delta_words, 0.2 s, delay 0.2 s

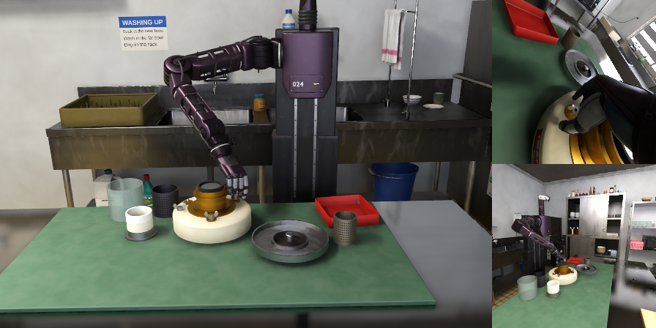R -38 509 1233, -1 100 0, 65 1 -76, 30, tips 13 9 105, 12 68 105, 5 37 62, -8 34 56, -18 33 50. Base. Camera 601, -1 32 95, 100 2 0

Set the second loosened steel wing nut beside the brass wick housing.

R left 2 near 9 ccw 9 tipright 1 close 12t500509500i500491500m500500500r500500499l500500500 B500500500
